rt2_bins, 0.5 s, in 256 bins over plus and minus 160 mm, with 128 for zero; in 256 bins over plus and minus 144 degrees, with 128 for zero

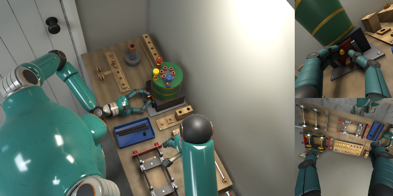R 294 -302 405, 1 -1 -100, 0 100 -1, 126, tips 0 -75 146, 12 74 147, -12 74 147. L 461 83 50, 97 -25 -4, -22 -74 -63, 22, tips 0 19 146, 12 -20 146, -12 -19 147. Base. Camera 30 -445 1277, 31 38 -87, 80 -61 2

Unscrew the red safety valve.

0 128 128 128 128 128 128 0 128 128 128 128 128 128 128 128 128 85 108 153 129 133 120 212 128 128 128 128 130 128 128 128 128 128 128 128
